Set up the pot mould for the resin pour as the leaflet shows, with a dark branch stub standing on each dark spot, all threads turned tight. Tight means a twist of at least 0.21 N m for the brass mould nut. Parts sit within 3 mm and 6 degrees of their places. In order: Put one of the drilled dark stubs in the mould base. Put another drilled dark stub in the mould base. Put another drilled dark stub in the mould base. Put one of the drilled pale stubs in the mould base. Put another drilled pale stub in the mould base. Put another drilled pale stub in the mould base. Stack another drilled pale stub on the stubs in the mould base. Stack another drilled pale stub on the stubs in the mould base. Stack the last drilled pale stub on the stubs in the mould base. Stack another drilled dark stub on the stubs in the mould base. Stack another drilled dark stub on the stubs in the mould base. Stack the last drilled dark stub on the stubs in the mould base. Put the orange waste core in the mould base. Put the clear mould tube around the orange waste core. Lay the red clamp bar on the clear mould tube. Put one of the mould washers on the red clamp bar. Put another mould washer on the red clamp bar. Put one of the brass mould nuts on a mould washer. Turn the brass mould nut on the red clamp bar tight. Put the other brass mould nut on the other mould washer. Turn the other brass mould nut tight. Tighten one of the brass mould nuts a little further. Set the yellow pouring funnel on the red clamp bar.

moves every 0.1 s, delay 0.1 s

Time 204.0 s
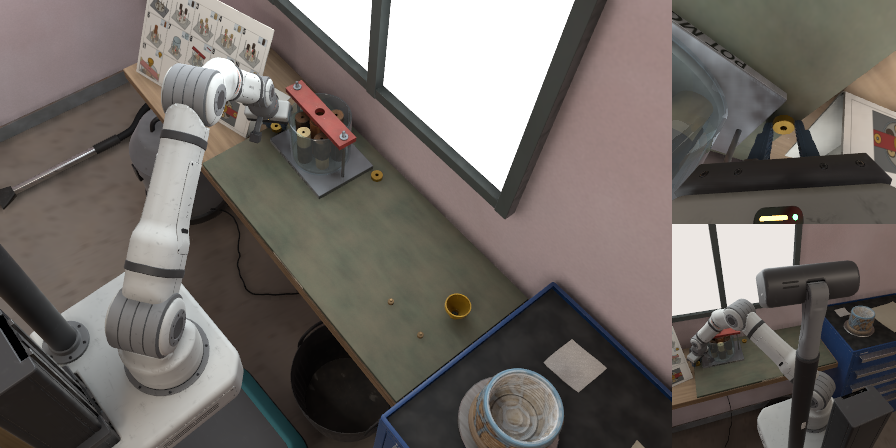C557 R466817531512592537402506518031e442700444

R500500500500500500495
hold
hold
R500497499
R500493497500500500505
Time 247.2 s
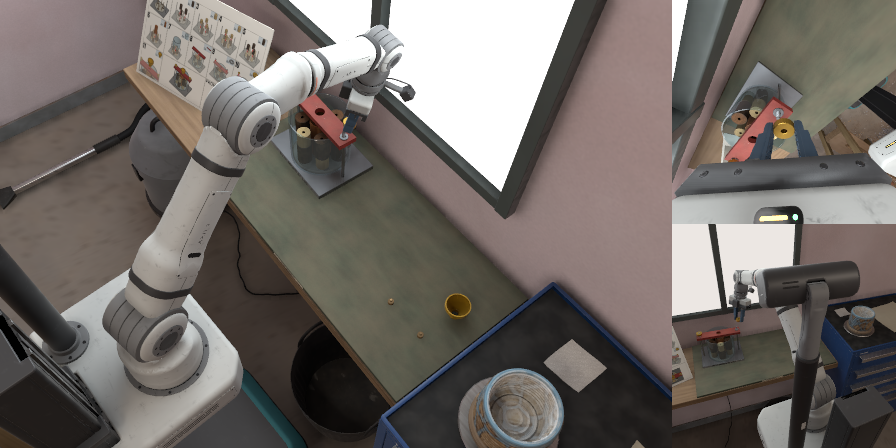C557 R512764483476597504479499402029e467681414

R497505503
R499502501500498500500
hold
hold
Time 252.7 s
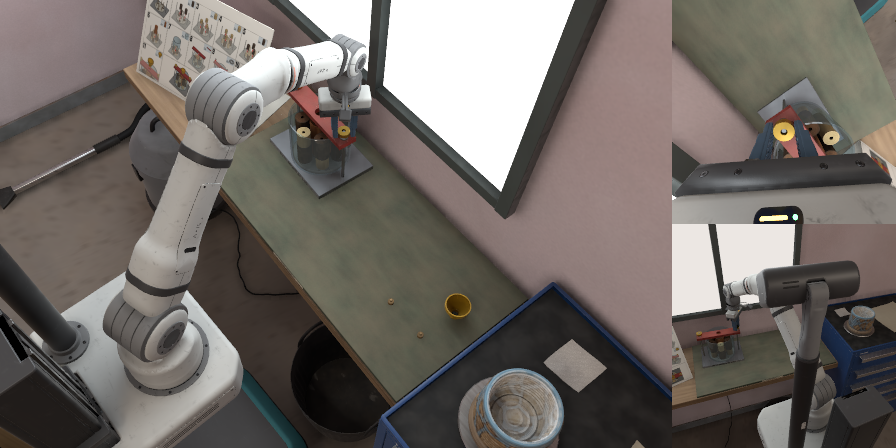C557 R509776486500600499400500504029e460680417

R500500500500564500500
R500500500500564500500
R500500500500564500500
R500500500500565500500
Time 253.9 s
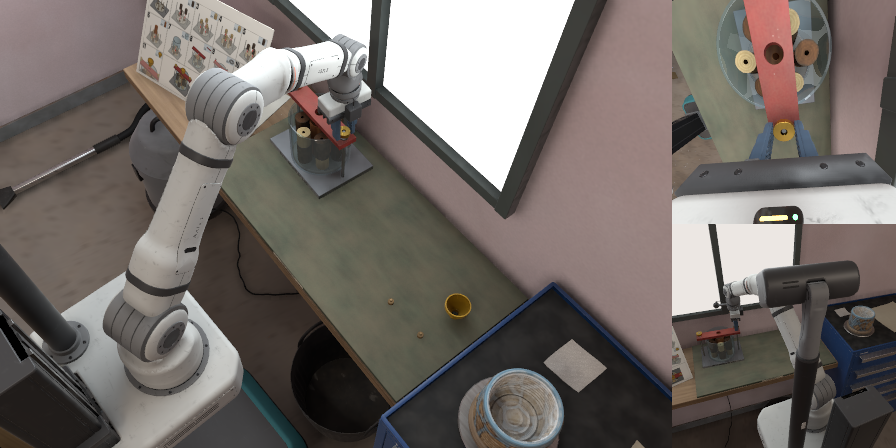C557 R509776486500600499590501544029e460680417

R500500500500557500500
R500500500500547500500
R500500500500529500500
hold
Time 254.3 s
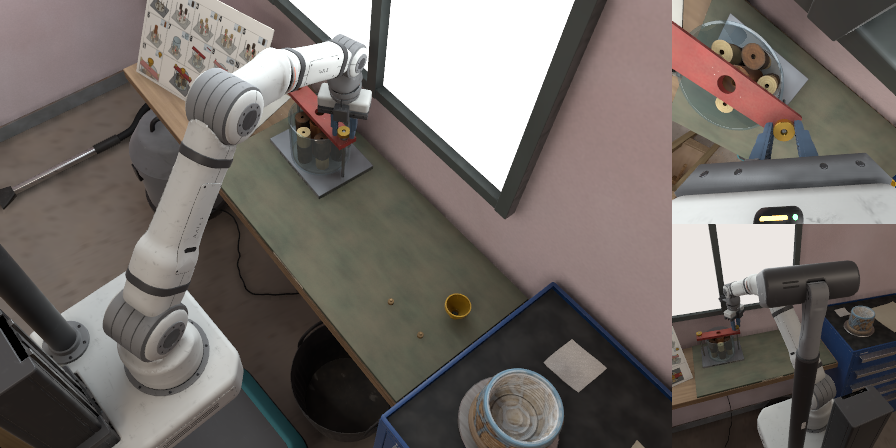C557 R509776486500600499597500478029e460680417

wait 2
R499500500500500500510
R499500500500496500508
R499500500500482500500
R500500500500466501500
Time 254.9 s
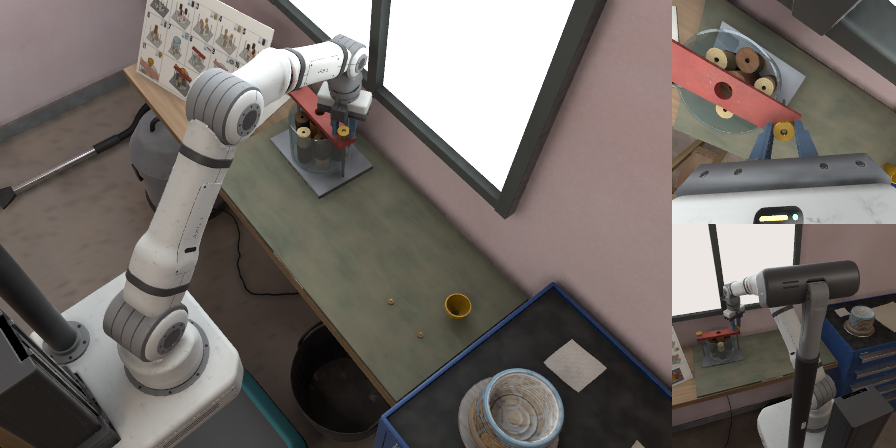C557 R509776486500600499595500468029e460679417

R500500499500451501500
R501500499500441500500
R500500499500437500500
R499499500500436500500
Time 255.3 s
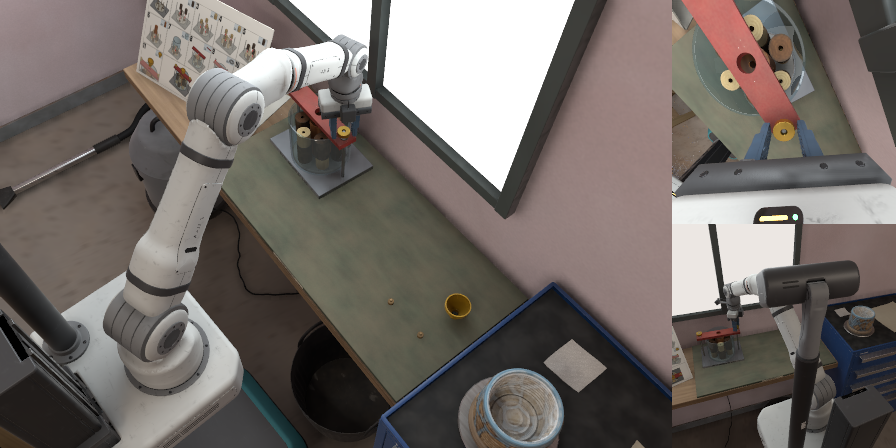C557 R509776486499600499598501518037e460680417

R500500500500436500500
R500500500500435500500
R500500500500435500500
R500499500500436500500
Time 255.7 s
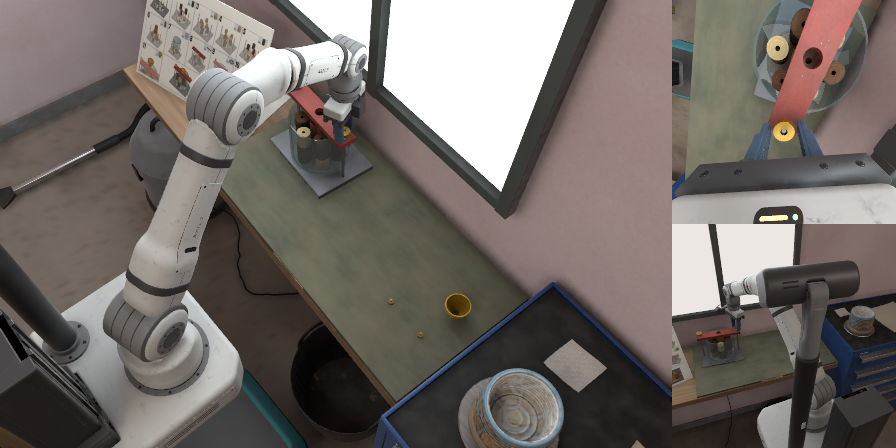C557 R509776486500600499538501592037e460680418

R500499500500436500500
R500500499500436500500
R500500500500436500500
R500500500500436500500
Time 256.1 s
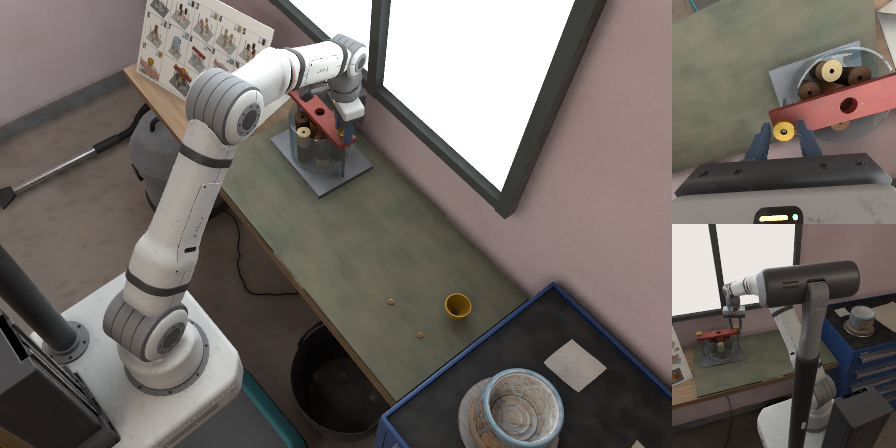C557 R509776486500600499463501593037e460680417

R500499500500435500500
R500500500500435500500
R500500500500436500500
R500500500500436500500
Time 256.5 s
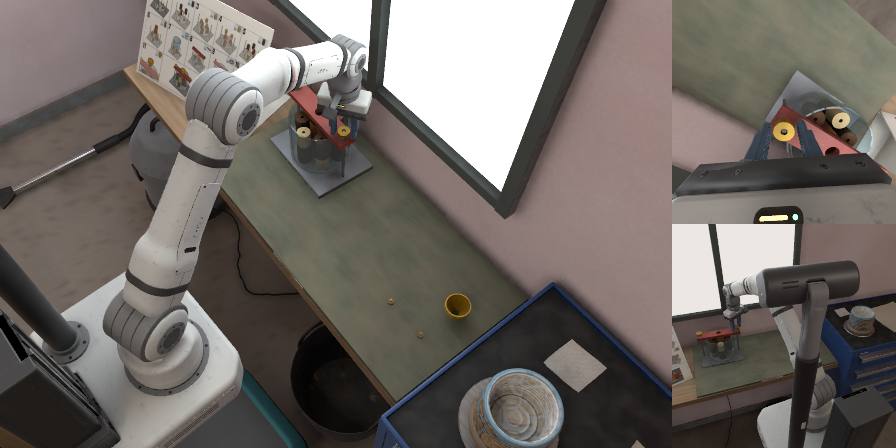C557 R509776486500600499402501519037e460680417

R500499500500436500500
R500499500500436500500
R500500500500436500500
R499500500500435500500
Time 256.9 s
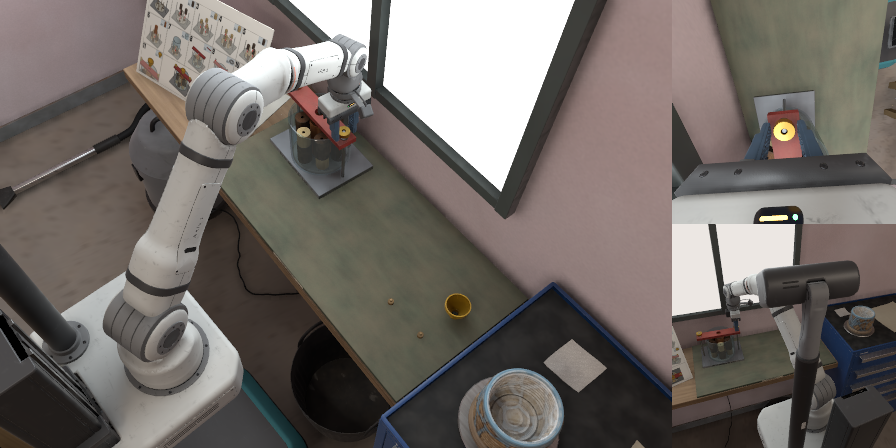C557 R509776486500600499423500436037e460680417

R499500500500435500500
R500499499500437500500
R500500499500443500500
R500500500500453500500
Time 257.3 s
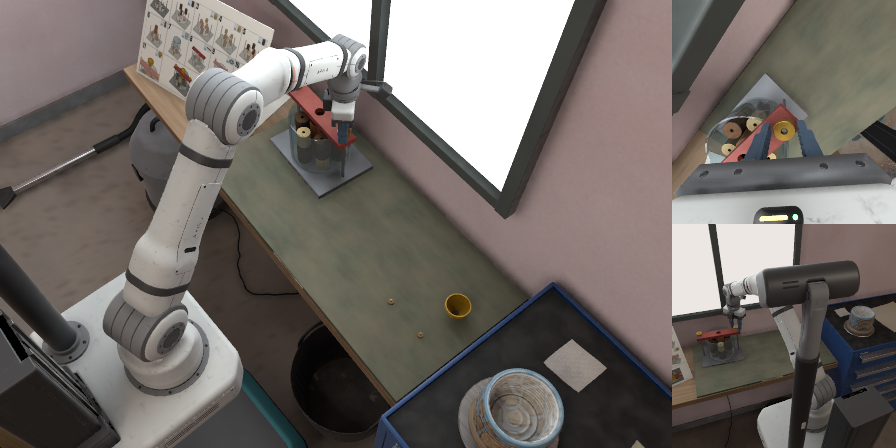C557 R509776486500600499501499400037e460680417

R500500500501471500500
hold
hold
hold
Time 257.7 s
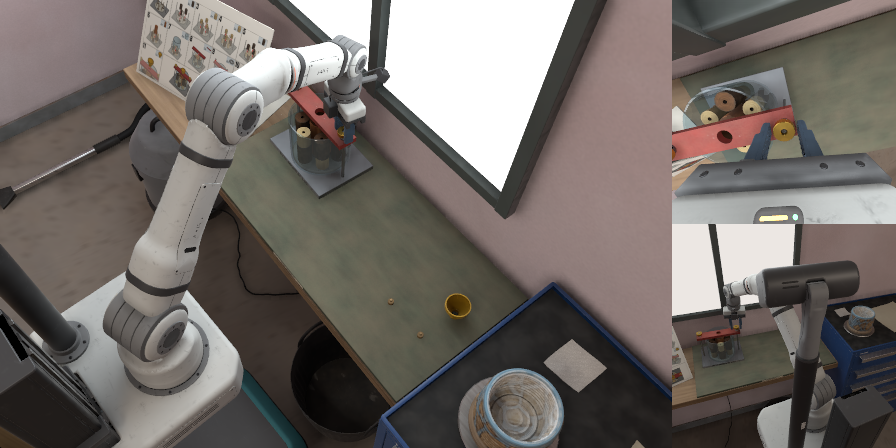C557 R509776486500600500544500410037e460679417

hold
R500499500500500500483
R500499500500503500500
R499500500500518500500
R499500500500534500500
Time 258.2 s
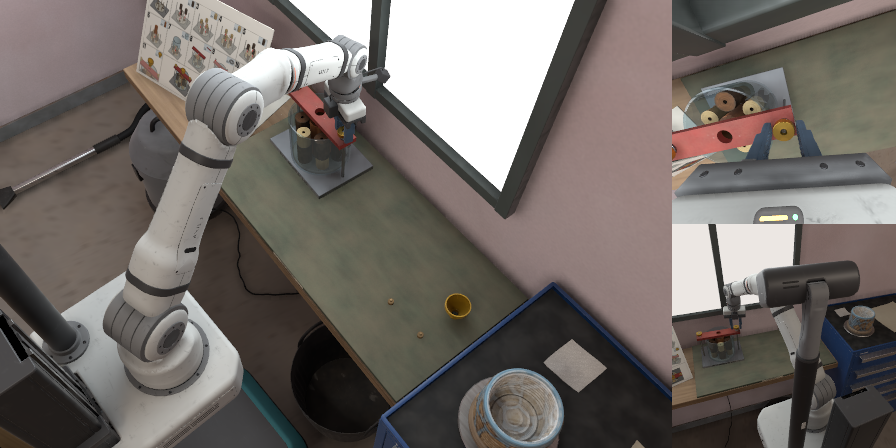C557 R509776486500600500543500410030e460679417

R500500500500550500500
R500500500499559500500
R500500500500563500500
R500500500500564500500
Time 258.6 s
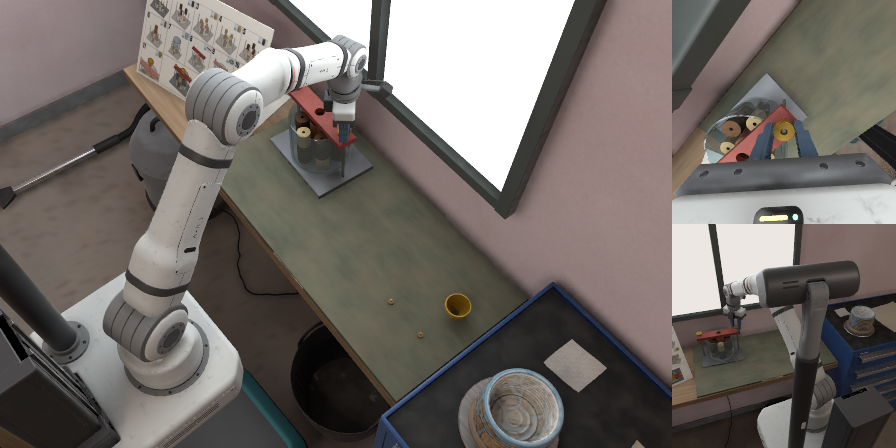C557 R509776486500600500483500401029e460679417

R500500500500564500500
R500500500500565500500
R500500500500565500500
R500500500500564500500
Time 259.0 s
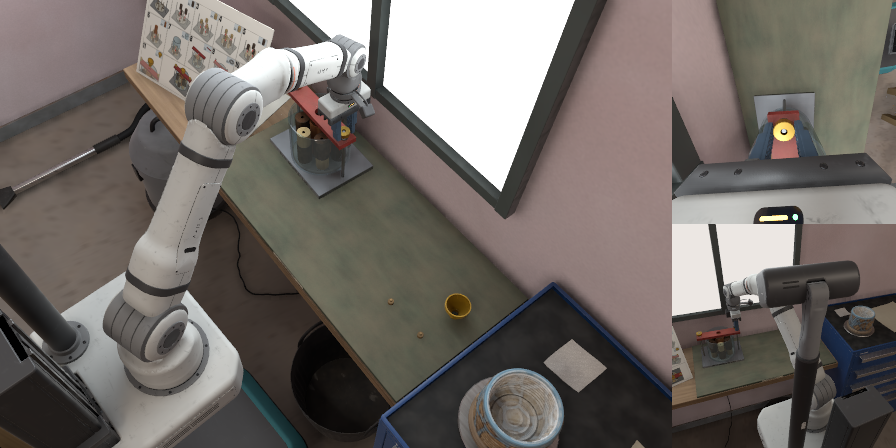C557 R509776486501600499419500441029e460679417

R500500500500564500500
R500500500500564500500
R500500500500565500500
R500500500500565500500
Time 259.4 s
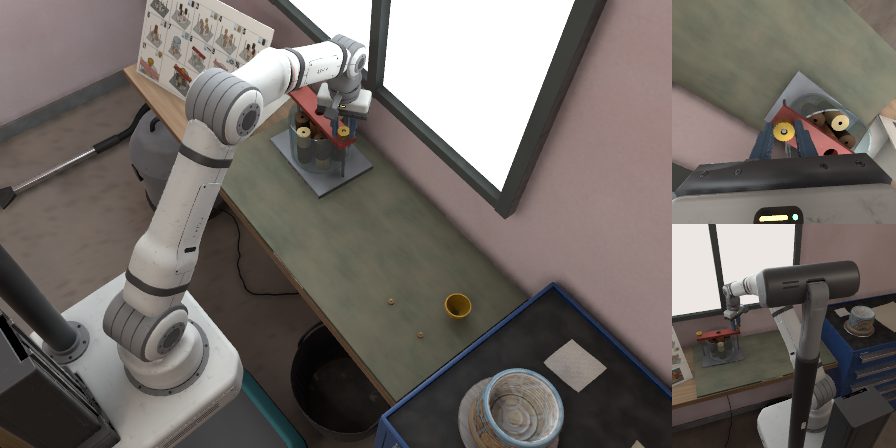C557 R509776486501600499403501525029e460680417

R500500500500565500500
R500500500500564500500
R500500500500564500500
R500500500500564500500
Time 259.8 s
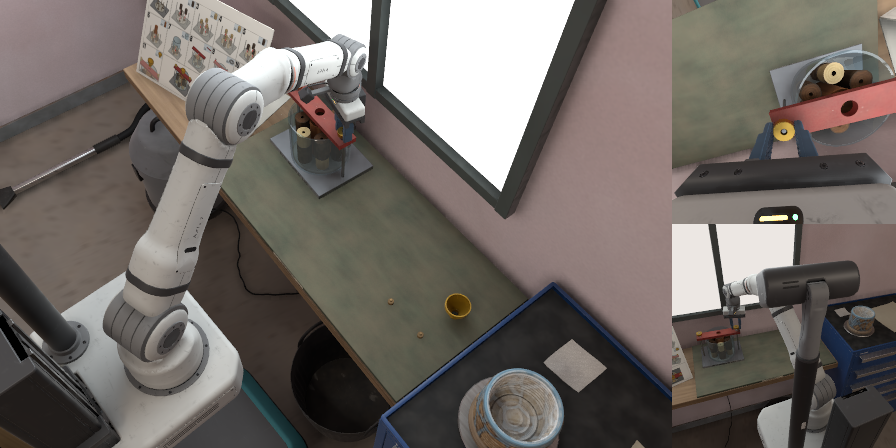C557 R509776486500600498459501591029e460680418

R500500500500565500500
R500500500500565500500
R500500500500564500500
R500500500500564500500
